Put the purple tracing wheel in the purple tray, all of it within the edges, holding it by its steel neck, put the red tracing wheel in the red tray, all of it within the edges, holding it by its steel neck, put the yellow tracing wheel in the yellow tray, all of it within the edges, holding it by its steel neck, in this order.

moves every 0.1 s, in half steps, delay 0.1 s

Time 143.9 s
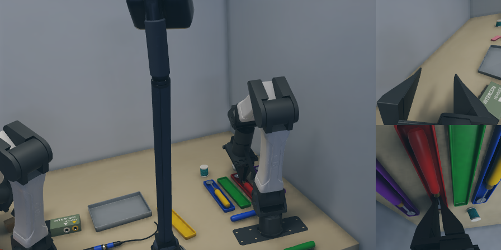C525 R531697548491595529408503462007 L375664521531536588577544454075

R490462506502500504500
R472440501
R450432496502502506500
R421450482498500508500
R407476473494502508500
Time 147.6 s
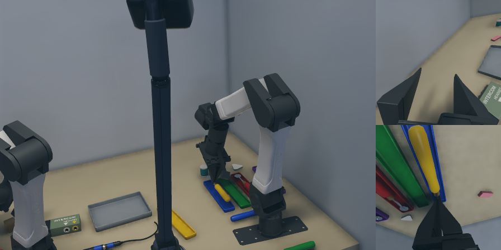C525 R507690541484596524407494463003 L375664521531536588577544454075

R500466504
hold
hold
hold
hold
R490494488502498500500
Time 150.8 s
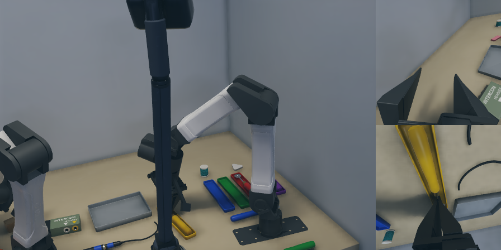C525 R474696510479595522417494445003 L375664521531536588577544454075

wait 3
R504508502498498500510
R504508502498498500506
hold
R502506500500500498500
hold
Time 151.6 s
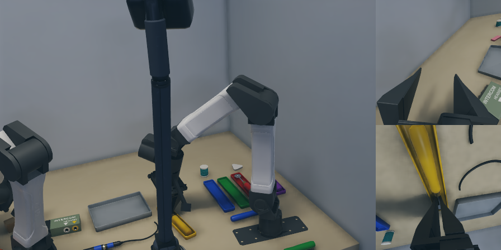C525 R474696510479595522417494444007 L375664521531536588577544454075

hold
R502504500
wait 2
R498476504500500502500
R496452506500500504500
R494450504
R492464504
R494482504
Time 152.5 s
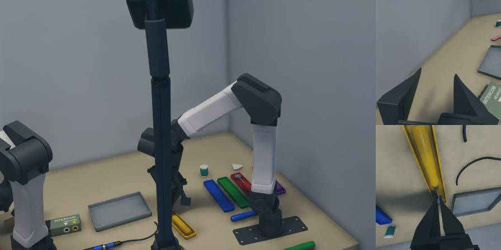C525 R474691511478595521417494445007 L375664521531536588577544454075

hold
R496486502502500504533
R496478502
R498464502
R506444500500500502500
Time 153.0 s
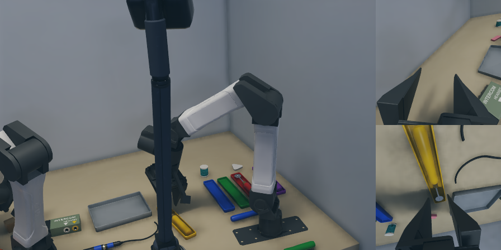C525 R474689511478595522417493445040 L375664521531536588577544454075

R516426498
R530424493
R538434489
R540456489500500500500
R534476491500500498500
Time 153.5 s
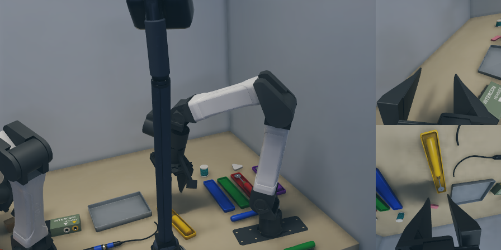C525 R480677509478595522417493445040 L375664521531536588577544454075

R520488495
hold
hold
R506498498
hold
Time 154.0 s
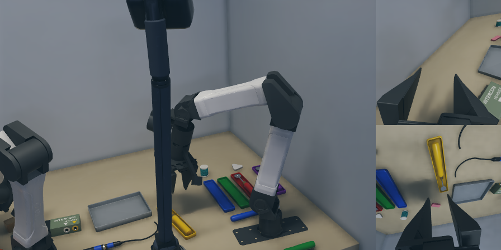C525 R483675508478595522417494444040 L375664521531536588577544454075

hold
hold
R506498500
hold
hold
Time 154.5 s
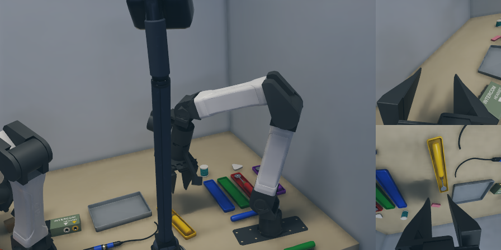C525 R483675508478595522417494445040 L375664521531536588577544454075

done
